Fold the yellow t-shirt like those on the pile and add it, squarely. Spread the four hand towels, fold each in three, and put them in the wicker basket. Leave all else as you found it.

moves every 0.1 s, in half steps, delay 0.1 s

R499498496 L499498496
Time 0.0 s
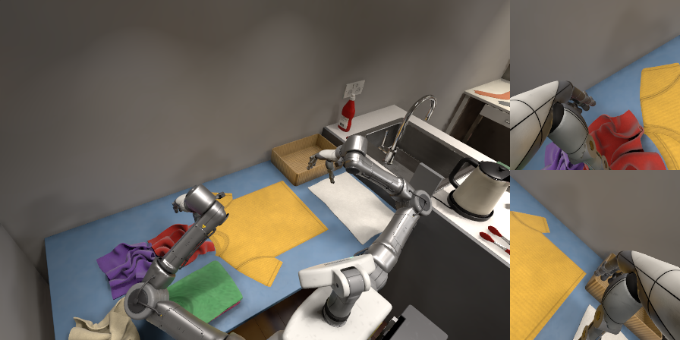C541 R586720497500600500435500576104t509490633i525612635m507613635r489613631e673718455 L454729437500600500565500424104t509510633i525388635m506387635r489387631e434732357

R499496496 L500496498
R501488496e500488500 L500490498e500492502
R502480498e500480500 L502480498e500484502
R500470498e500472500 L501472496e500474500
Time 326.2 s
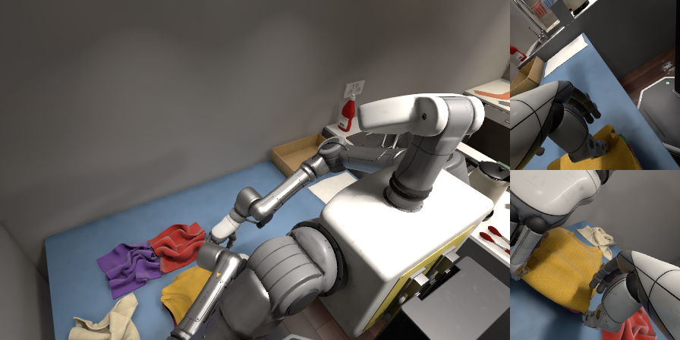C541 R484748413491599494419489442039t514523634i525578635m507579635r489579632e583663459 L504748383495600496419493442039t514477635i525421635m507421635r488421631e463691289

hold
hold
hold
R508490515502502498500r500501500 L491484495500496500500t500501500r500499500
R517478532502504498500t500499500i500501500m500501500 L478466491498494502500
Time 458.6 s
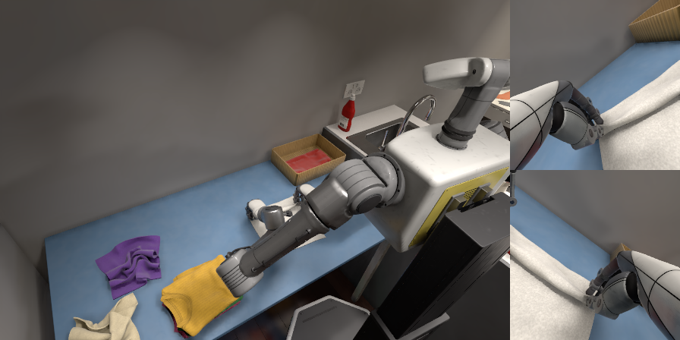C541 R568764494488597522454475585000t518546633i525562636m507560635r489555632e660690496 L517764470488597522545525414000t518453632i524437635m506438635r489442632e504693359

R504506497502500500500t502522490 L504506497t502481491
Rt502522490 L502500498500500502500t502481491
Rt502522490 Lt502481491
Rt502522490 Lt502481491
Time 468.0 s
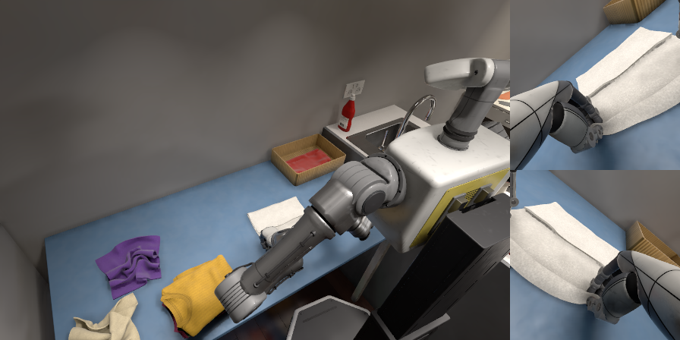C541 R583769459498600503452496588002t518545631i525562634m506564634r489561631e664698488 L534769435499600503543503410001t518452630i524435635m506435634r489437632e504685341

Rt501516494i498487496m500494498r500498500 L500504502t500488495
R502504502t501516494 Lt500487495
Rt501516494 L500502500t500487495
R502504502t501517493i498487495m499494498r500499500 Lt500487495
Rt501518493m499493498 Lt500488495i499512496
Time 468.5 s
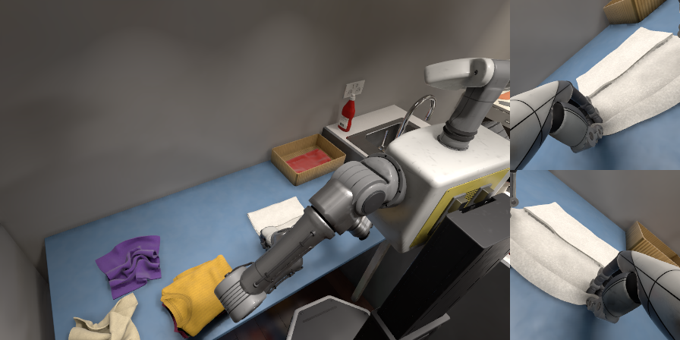C541 R583769460498600503452496588002t518545632i524562635m506564635r489559631e664698488 L534769435499600503543503410000t519452630i524435635m506435634r489438632e504685341

Rt501518493i498486495r500499500 Lt500488495m500506498
Rt501518493 Lt500488495
Rt501518493m500493497r500499500 Lt500487495
Rt501519492i498485494r500499500 Lt500487495
Rt502519492 Lt500487495
R502498502t502519492 L502496500t500487494i499513495r500501500
R501486504498500498500t502519492 L500484502498500500500t500487494
R499474508495500497500t502519492r500499500 L499472506496500499500t500487495
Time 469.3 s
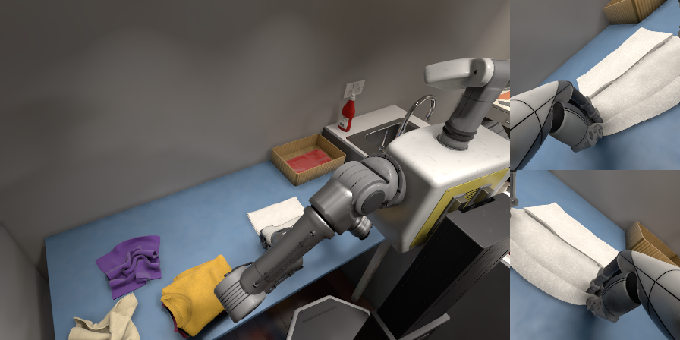C541 R583768460498600503452497588001t518545632i524562636m506563635r489557631e664698488 L534768435499600503543503410000t519452630i524435635m506435635r489439632e504685341

R498464512493500497500t502519492 L498464511493500497500t500487495
R495464517493500497500t502519492e496478523 L497464517493500497500t500487494
R491468522493500497500t502519492m500492497e492476526 L491466522493500497500t501486494m500507497
R488472526495500497500t502519492e494476523 L490472526494500499500t501486494
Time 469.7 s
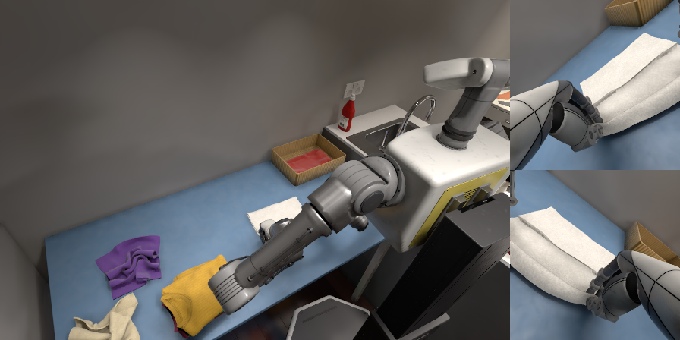C541 R581761463501600498452502588001t518545632i524562636m506563635r489557631e664693493 L532761439502600498543498410000t519451631i524435635m506435635r489439632e498681346

R489476530495500497500t502519492e495478521 L489476530494500499500t501486494
R487478532495500497500t502519492e496478523 L487478532494500499500t501486494
R487482534493500497500t502520492e497478521 L487480534495500497500t501486494i499514495
R487486534493500497500t502520492e497478519 L485484535495500497500t501486494
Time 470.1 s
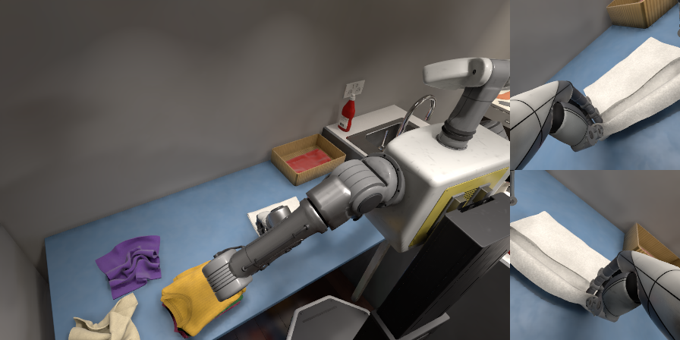C541 R579757469504600495452506588001t518545632i524562636m506563636r489557631e663690496 L530757444503600494543494410000t519451631i524435635m506435635r489439632e495680351

R486488537496500499500t502520492i498484494e495478519 L485486535494500499500t501486494r500501500
R486490537496500499500t502520491m500492496r500499500 L486490537494500499500t501486494
R486494537496500499500t502520491 L486494537496500499500t501486494
R486498537496500499500t502520491 L486496537496500499500t501486494m500508497
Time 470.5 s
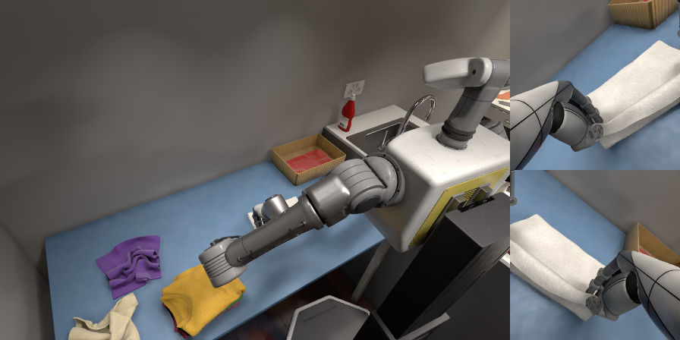C541 R575755477506599491452511587001t518545633i525561636m507563636r489556631e662686500 L526755452505599490543489410000t518452631i524435635m506435635r489440632e492679359

R488500536495500497500t502520491m499491496 L486498537496500499500t501486494
R486502537495500497500t502520491e490482514 L486500537496500499500t501486494e490496542
R486504537496500499500t502520491e490482512 L486504537496500499500t501486494e490496542
R485508535494500499500t502520491e489486508 L486508537493500497500t501486494
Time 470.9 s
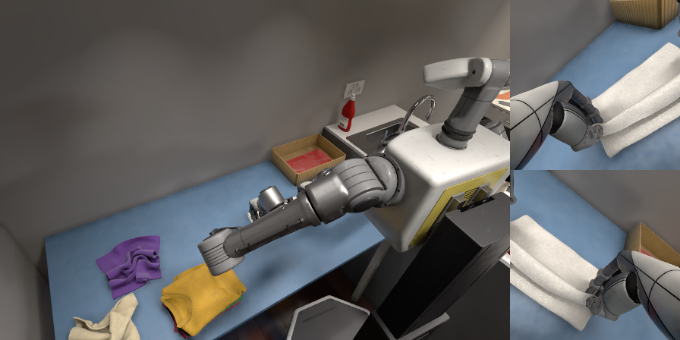C541 R572756485508599487453515587001t518545633i525561636m506563636r489556631e661683503 L522755460506599487543485411000t518452631i524435635m506435635r489440632e490679367

R487512534493500497500t502520491e489490506 L485512535493500497500t501486494
R489518530493500497500t502521491e488494502 L489516530493500497500t501485494
R490524526493500497500t502521491e488496500 L490522524493500497500t501485494
R495524519493500497500t502521491i497484494 L493524519493500497500t501485493
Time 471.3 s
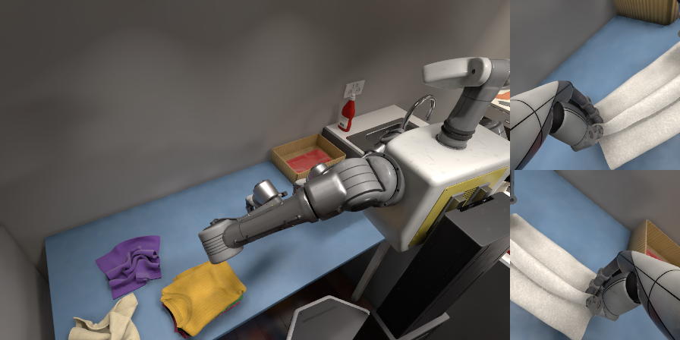C541 R568760492511598481453522586001t518545633i525561636m506562636r489556631e658680504 L519760467509598481542479412000t518452631i524435635m506435635r489440632e490679377

R498520512496500499500t502521491r500499500 L496522513496500499500t501485493
R501514506496500499500t502521491 L499512504498498500500t501485493
Rt502521490 Lt501485493
Rt502521490 L504498497500500500500t501485493
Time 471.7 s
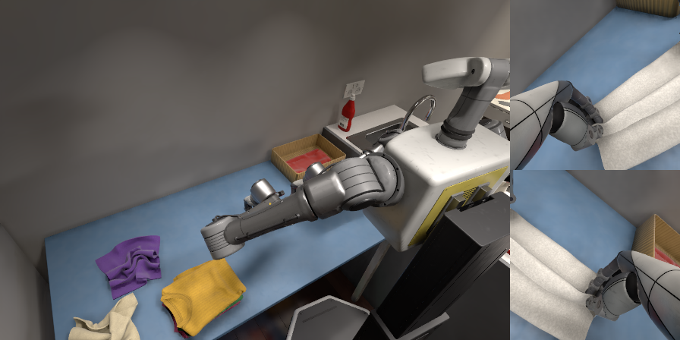C541 R568764494513597478454525585000t518545633i526560636m506562636r489555631e657681503 L518763469510597478543476413000t518452631i524435635m506435635r489440632e490680379

Rt502521490 Lt501485493
Rt502521491 L502498500t501485493
Rt502520492i497486494 Lt501486494m500508497
R502496498502500502500t501511496i498491496m500495497r499503500 Lt501487494
Rt499498500i499500499m501500499r500508500 L502496500t500489495i499512496m500507497
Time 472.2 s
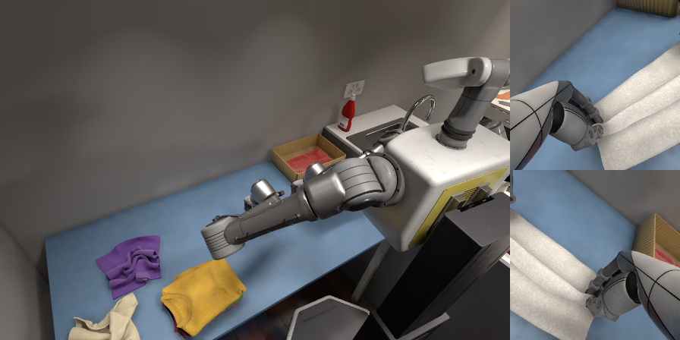C541 R568764494512597478454525585000t518544633i526560636m506562636r489555631e657681503 L518763469510597478542476413000t518452631i524435635m506435635r489440632e490680379

R504494497505500503500t498490501i499506499m501505499r500509499 L502494498504500501500t499498499i499507498m500503499r500497500
R504494497507502503500t499493502i499502500m500501500r500507500 L504494497507502503500t498509502i500501500m500500499r500494500
R504494497509502505500t498491501i499506500m500504500r500506500 L504496497509502505500t497517503i500494500m500494500r500490500
R504496497509500507500t499496500i500503500m500502500 L504496499509500505500t498513503i501497500m500498500r500495500
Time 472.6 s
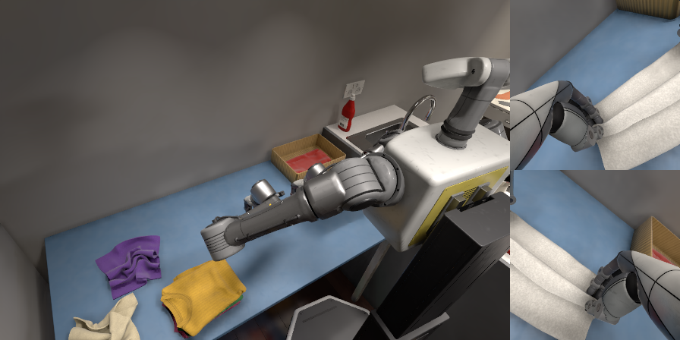C541 R568763494510598481454522586011t516537634i525564635m507565635r489563631e658681503 L518763469509598481542478412003t518454632i524436635m507435635r489438632e491680378

R504498497511500506500t499495500i500505500m500505500r500506500 L504498497511500504500t498511501i501494500m500495500r500494500
R504498497513500506500t500499500i501501500m500501500r500502500 L504498497513500506500t500503500i500499500m500499500r500498500
R503498495513500508500t500497500i500503500m500503500r500504500 L503498495515500508500t499504500i500496500m500495500r500495500
R503498493515500508500m500502500 L503498495515500508500t500501500i500498500m500498500r500498500
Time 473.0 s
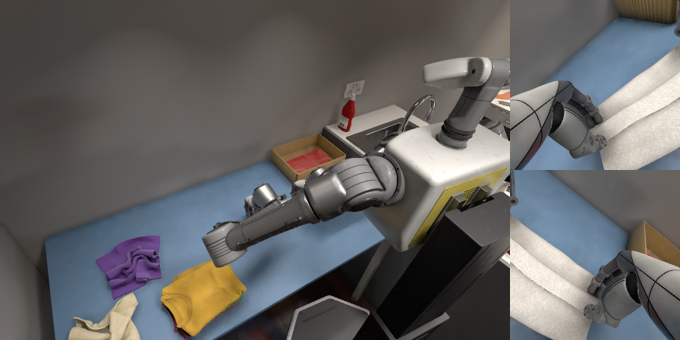C541 R568762494506599489453513587020t516532634i525569635m507569635r489569631e659683502 L518762469506599488543487410022t515469634i525431635m507431635r489430632e492682374

R503498495515500508500t499495500i500506500m500506500r500506500 L504500497515500508500t499504500i500495500m500495500r500495500
R503500493518500509500t500498500i500502500m500502500r500502500e503510491 L505502495518500509500t500502500i500497500m500498500r500498500
R505506493522500513500t499496500i500504500m500504500r500504500 L507504493522500511500t499505500i500495500m500495500r500495500
R504510489525500514500t499494500i500506500m500506500r500506500 L509506493524500510500t499507500i500493500m500493500r500494500
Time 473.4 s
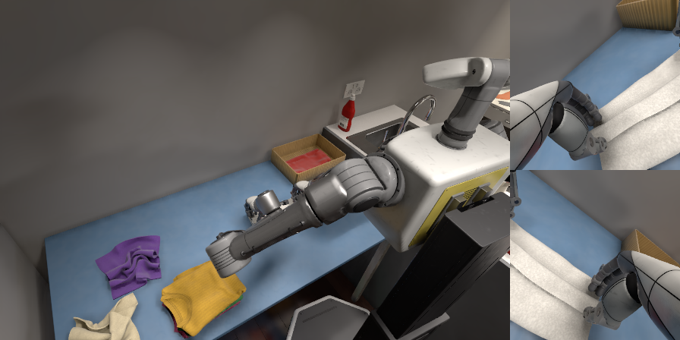C541 R568762493499600503453497588028t515529634i525573635m507573635r489574631e660687499 L518763469499600502543502410030t515472634i525426635m507426635r489425632e497687366

R502510489520500513500t499493500i500508500m500507500r500507500 L509508494524500510500
R500506498515500508500 L504506499517500507500e522518482
R496504511509500505500 L498504512509500505500
R490502526m500501500 L490500526
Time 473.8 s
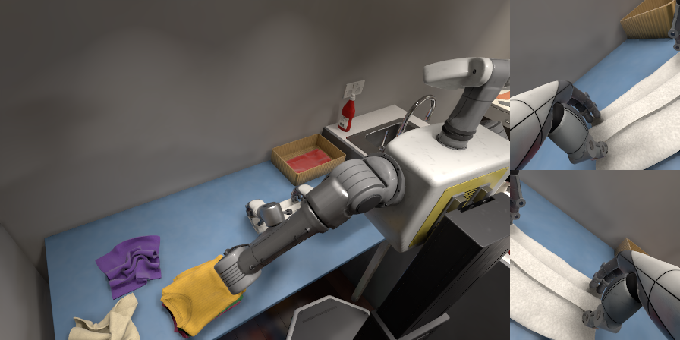C541 R567764492492598515453483587041t514522634i525580635m507579635r489580631e661690496 L519764469493599515542516411043t514478634i525420635m507420635r489420632e502691361

R485500533t500499500e487486510 L485500535502500502500
R483498535e484484513 L483498535
R485496533e485488508 L485498533
R485496531e489490506 L487496530
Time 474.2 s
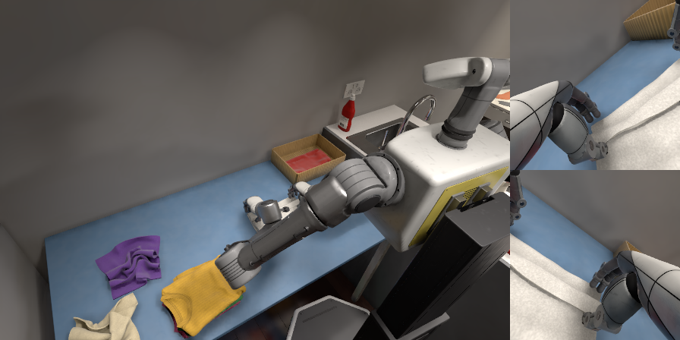C541 R564765499491598517454481586043t514521634i525581635m507580635r489581631e658688497 L516764476492598517542519411043t514479634i525419635m507419635r489420632e501692366

R487496530e486490504 L487496530
R487498530e486492504 L487496530
R486498528e486492504 L489496530
R486490527498500500500m500501500r500501500e487488508 L490492528498500498500t500501500r500499500
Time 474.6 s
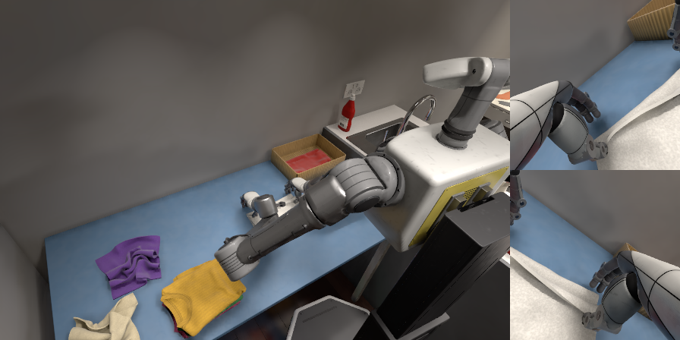C541 R561764506491598517454481587043t514521634i525581635m507580635r489581631e656686498 L512764482492598517542519411043t514479634i525419635m507419635r489419632e501692372

R488478524493498497500 L490480526493500495500
R489468520487496494500t500499500i500501500m500501500r500502500 L491468522487502494500i500499500m500499500r500498500
R492458511482496491500m500501500 L494458515481504493500t500501500
R497454496480496489500t500498500i500502500m500501500 L504456501478504491500t500502500i500498500m500498500r500498500
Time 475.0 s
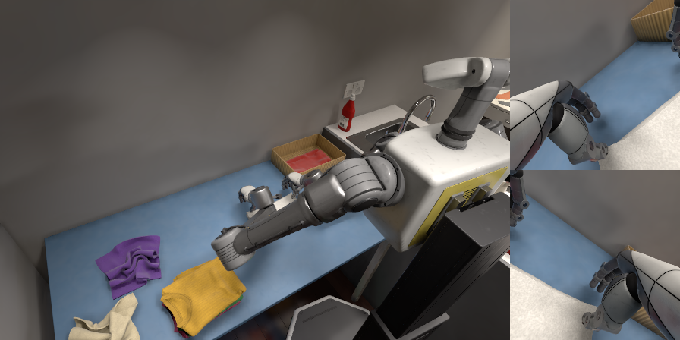C541 R557761511493599512452487587044t514521634i525581635m507581635r489582631e654682501 L510761488495599512542513410044t514480634i525419635m507419635r489418632e497688378

R506458475482494489500i500501500m500501500r500501500e496464525 L515458479480504491500
R519464452484494490500t500498500i500501500m500501500r500501500e503472520 L530464457483506493500i500498500
R530468431487494492500i500501500m500501500e508484513 L542468435485506494500m500499500
R535474424489494492500m500501500r500501500e511494506 L547472428485504494500t500501500r500499500
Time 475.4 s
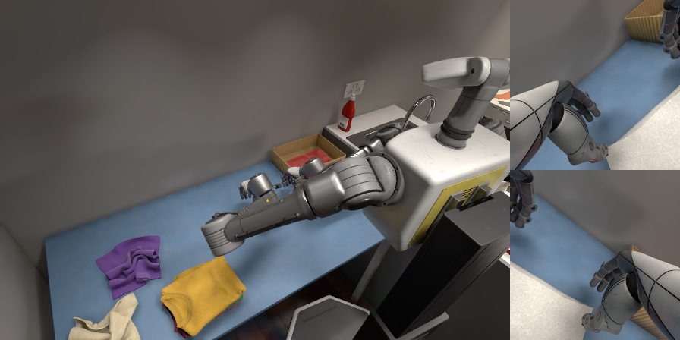C541 R558753506501600498448502586047t513519634i525582635m507582635r489583631e654675506 L513753484501600498539498408048t513481634i525417635m507417635r489417632e490679381

R534482430491494493500e509502503 L542480433489504496500
R524490450e504504499 L531488453493504497500
R512498476 L516496475496502499500
R505500493498500498500
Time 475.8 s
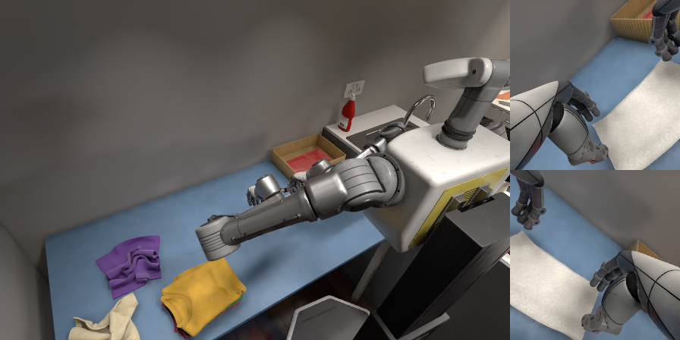C541 R565749491505600492445509583049t513518634i525583635m507583635r489584631e657675507 L521749470504599491536490407049t513482634i525417635m507417635r489416632e487675375

hold
hold
R505508493507498503500 L510510488507496503500
R508522487513496508500 L519522479515492506500
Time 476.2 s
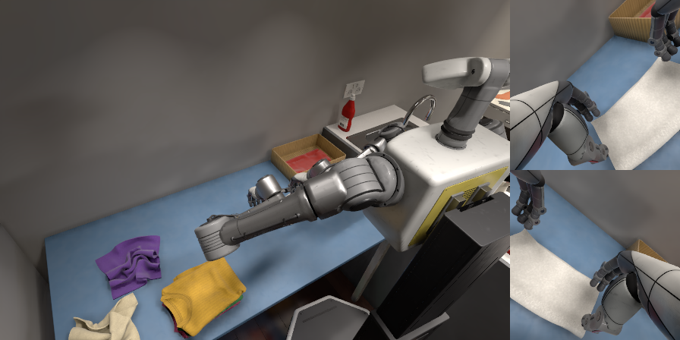C541 R565749491505599491445510583049t513518634i525583635m507583635r489584631e657675507 L521749470504599490536489407049t513482634i525417635m507417635r489416632e487675375

R509536482516494512500 L526536470520490509500e538546456
R510540484516494514500 L528542469520490509500e543550455
R508542489514496510500 L521544477515490508500e541546465
R505540495509498507500 L512540488511492504500
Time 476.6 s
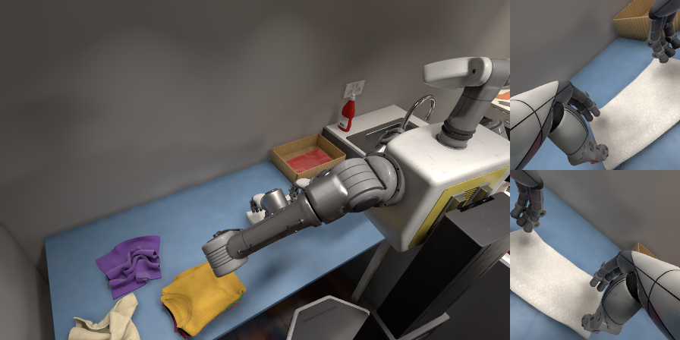C541 R566756489499600502442497581049t513518634i525583635m507583635r489584631e659681503 L525756465499600502542502409049t513482634i525416635m507417635r489416632e494683366

R504536497 L507536495507496503500
R504532499502500502500 L506532497505496503500
R504522497 L504522497
R504512497 L504514497
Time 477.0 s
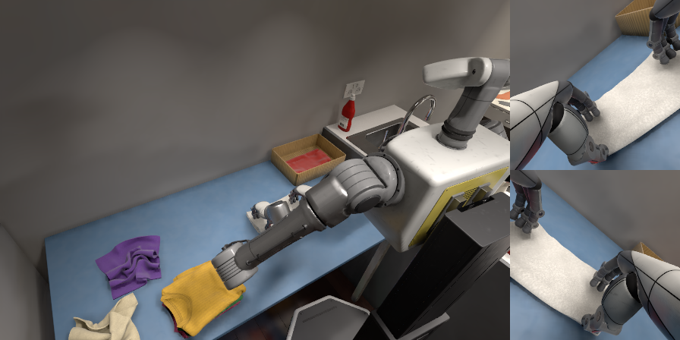C541 R566764489496600506442492581049t513518634i525583635m507583635r489584631e660686500 L526764464496600507546508412049t513482634i525416635m507417635r489416632e500690363

R502504500500500502500e496498501
R502502500
hold
hold
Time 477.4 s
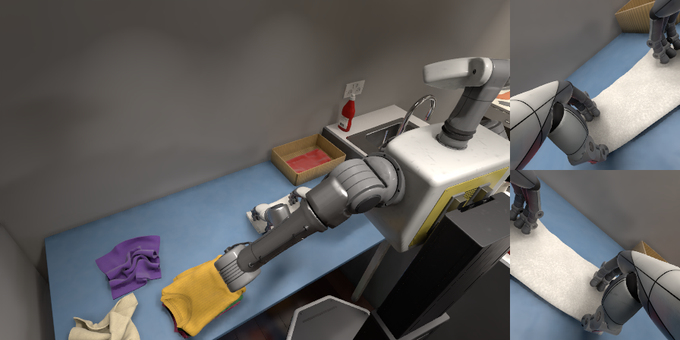C541 R566766488495600507441492581049t513518634i525583635m507583635r489584631e660686499 L526766464496600508546509412049t513482634i525416635m507417635r489416632e501691363

hold
L502500500
R502502500t500499500 L502502500
hold
R502502500 L502502500
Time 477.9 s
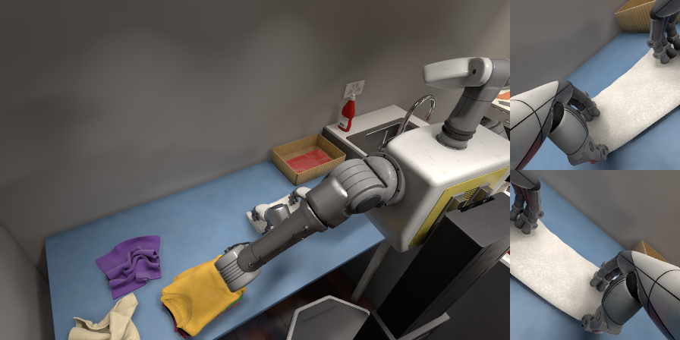C541 R566766488495600507442492581049t513518634i525583635m507583635r489584631e660686499 L526766464496600508546509412049t513482634i525416635m507417635r489416632e502691363

R502502500
Rt500501500i500499500m500499500r500499500 Lt500499500i500501500m500501500r500501500
R502500500t500504500r500496500 L502500500t500497500r500504500
R500500502t501512498i500494499m500497499r500494500 L502502502t501488499i499506500m500503500r500506500
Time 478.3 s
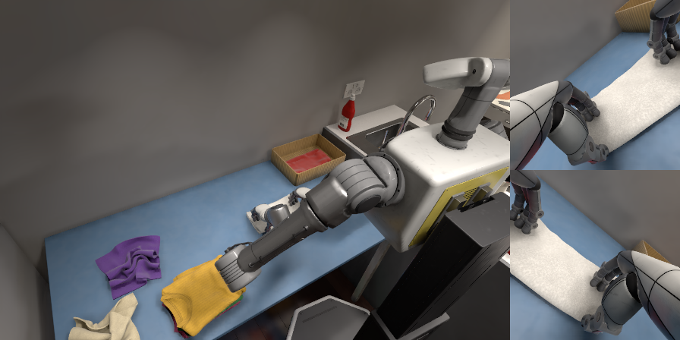C541 R566767489495600507442492581049t513518634i525583635m507583635r489584631e660687499 L526767464496600508546509412049t513482634i525417635m507417635r489416632e502691363

R500502502t502521496i499489499m500494499 L500502502t502479496i499511499m500505499
R500502502t502525493i499485497m500492498r500496500 L500500502t502474493i499515497m500508498r500504500
R500500502t501520495i499487498m500492499r500496500 L500500502t501480494i499513497m500509498r500505500
R500500502t500511497i499491498m500493499r500494500 L501502504t500489497i500509498m500507499r500506500
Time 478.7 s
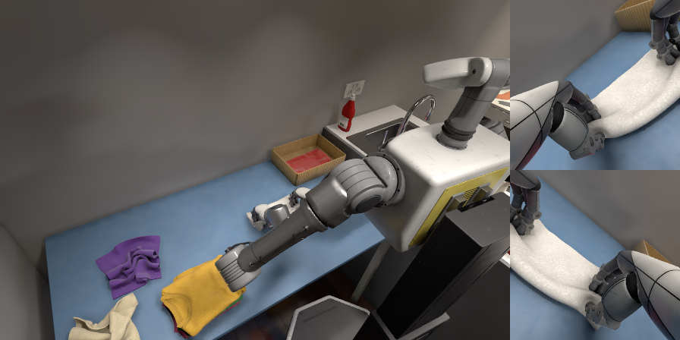C541 R566767489495600507442492581017t517540630i524571633m507576634r489577631e659687498 L526767464496600508546509412018t517460630i524429634m507423634r489422632e502692363

R501502504t499503500m500495500r500494500 Lt499496500m500505500r500506500
R501504504t498499501i500498500m500496500r500494500 L500500502t499496500m500504500
R501502504t498497502i501499501m500498501 L500500502t499496499m500504500r500504500
R500502502t498497502m500498501r500496500 L501502504t499495499i499505500m499505500r500504500
